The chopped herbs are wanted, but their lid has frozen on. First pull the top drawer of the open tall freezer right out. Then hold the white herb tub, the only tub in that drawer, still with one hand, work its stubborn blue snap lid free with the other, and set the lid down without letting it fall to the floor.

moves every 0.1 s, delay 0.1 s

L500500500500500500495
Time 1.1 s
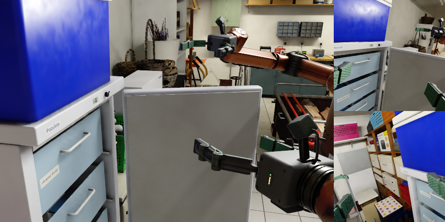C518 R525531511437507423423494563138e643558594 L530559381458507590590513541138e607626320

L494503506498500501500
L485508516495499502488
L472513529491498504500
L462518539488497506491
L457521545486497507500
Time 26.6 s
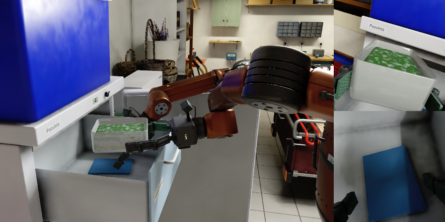C518 R454631511441581500500499600128e574559534 L474586450401514494494500600109e548529382

R519439487
R520438485500499499500
R520439484500499499504e512455507
R519439481e512457503
R519440479500499499500e511460500
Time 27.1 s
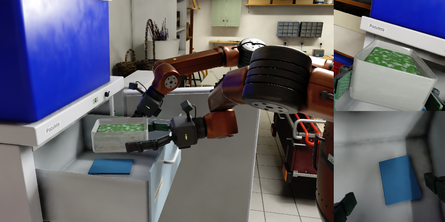C518 R462602505441581500499500600132e579535540 L474586450401514494494500600109e548529382

R517440474500498499500e510465496
R516442471e508467491
R514446466e505470485
R512449462500499500503e503472481
R510455455e499477474
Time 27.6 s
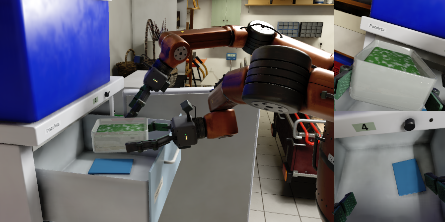C518 R468580494442581499497500600132e582523538 L474586450401514494493500600109e548529382

R507461449500498500504e496481468
R503469443
R499477439
R495488436500499500500
R493497436
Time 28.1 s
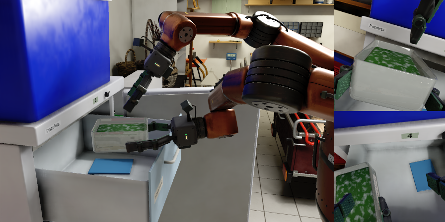C518 R469566471442581497495500600137e581516524 L474586450401514494493500600109e548529382

R492502442500499500500
R493503453
R496502471500499501500
R499500486
hold
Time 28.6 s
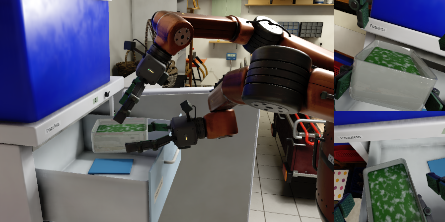C518 R466567450442582497494499600137e576519503 L474586450401514494494500600109e548529382

hold
hold
hold
R501509500
R501519500500500500495
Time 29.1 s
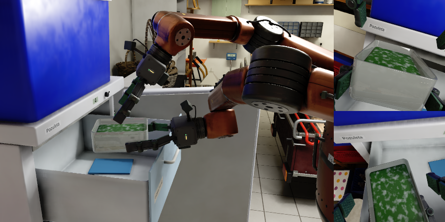C518 R466567450442581497494500600137e576519503 L474586450401514494493500600109e548529382

R501527501
R500527501
R501518500
R501509500
hold
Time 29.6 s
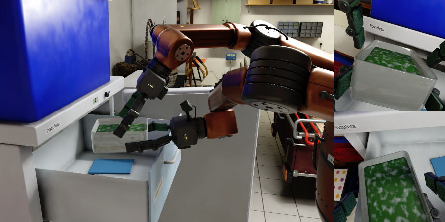C518 R466576450442581497494500600132e574523505 L474586450401514494493500600109e548529382

R502500500500500500463
hold
hold
hold
hold
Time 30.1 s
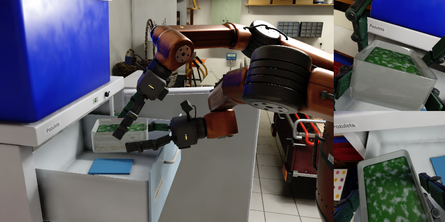C518 R466577450442581497494500600111e574523505 L474586450401514494494500600109e548529382

hold
hold
hold
L501498500500500501523
hold
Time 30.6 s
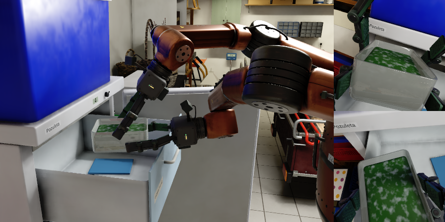C518 R466577450442581496494500600109e574523505 L474586450401514494494500600109e548529382

hold
hold
hold
hold
L504500500
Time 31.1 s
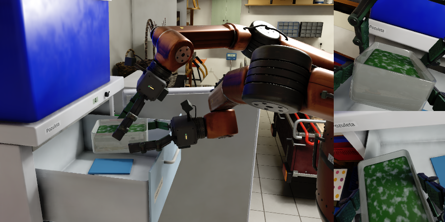C518 R466577450442581497494500600109e574523505 L474586450401513494494500600133e548529382

L519498501
L537495502500500500504e505485509
L551493504e511470521
R501499501500499500500 L556491504499500500506e517459532
R497509506500496500500 L557492504e521458537
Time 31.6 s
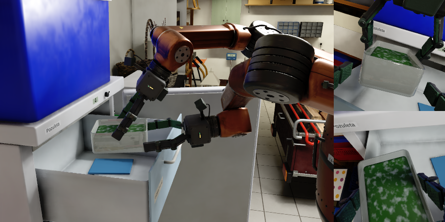C518 R466577450442581497493500600109e574523505 L488584451401513494494500600138e551521387

R492522512500492500500 L553492503e523460539
R487537518500487500500 L537495502e518472530
R486546522499483500500 L519497501e511485518
R488553523499481500500
R492555523499480500500 L501500500500499500500
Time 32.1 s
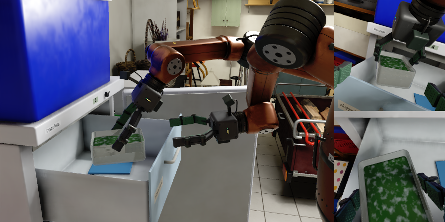C518 R462590456444582487477500597109e572531511 L502582452401513494494500600138e557510397

R497556521500480501500
R502555521500480501500
R506555518500480501500
R508553517500481500500
R508546513500484500500
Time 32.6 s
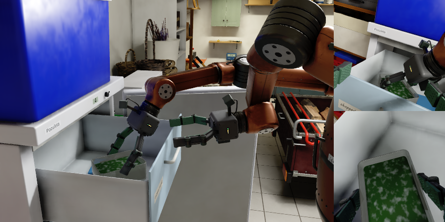C518 R461617465451581469447500585109e571556526 L502582452401513494494500600138e557510398

R507538510500488500500
R505526505
R504516502500497500521
R502506500 L502499499
hold
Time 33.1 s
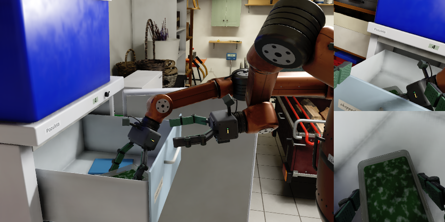C518 R463628468454581463438500578113e572565528 L502582452401513494494500600138e557510398

hold
hold
hold
hold
hold
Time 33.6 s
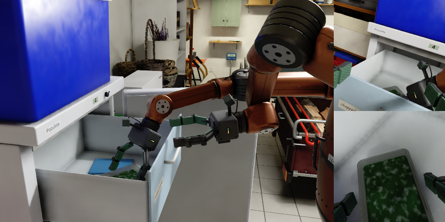C518 R463629468455581464438500578131e572565528 L503582452401513494494500600138e557510398

hold
hold
R500500499
hold
hold
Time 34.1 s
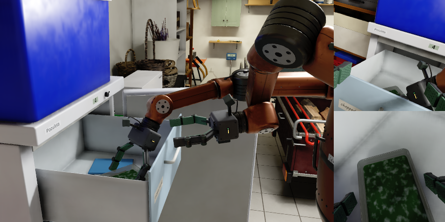C518 R463629468455581464438500578130e572565528 L503582452401513494494500600138e557510398

hold
R505492503
R510483507
R513469511
R513460513500500500504
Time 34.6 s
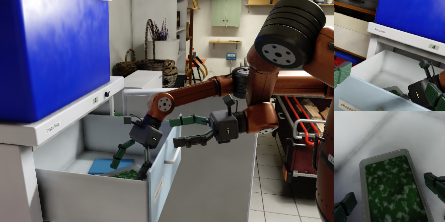C518 R465626469454581464438500578131e573563530 L502582452401513494494500600138e557510398

R506450510
R499446506500500500506
R493442502
R491443501
R492447501
